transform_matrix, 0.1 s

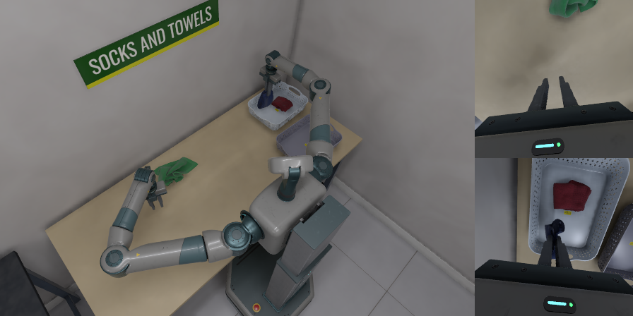R 694 -572 167, 3 0 -100, -100 -4 -3, 9. L 506 357 141, 0 0 -100, -36 -93 0, 28. Base. Camera -237 527 1487, 42 -39 -82, -66 -75 1
right matrix: 0.041 -0.999 0.031 0.694 -0.999 -0.041 0.004 -0.572 -0.003 -0.031 -1.000 0.167; gripper: 0.009
left matrix: 0.933 -0.360 0.002 0.506 -0.360 -0.933 -0.002 0.357 0.003 0.001 -1.000 0.141; gripper: 0.028
base: 0.000 0.000 0.000

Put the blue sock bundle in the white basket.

right matrix: 0.032 -0.993 0.116 0.674 -0.999 -0.032 0.000 -0.577 0.004 -0.116 -0.993 0.098; gripper: 0.006
left matrix: 0.933 -0.360 0.002 0.506 -0.360 -0.933 -0.003 0.357 0.003 0.002 -1.000 0.141
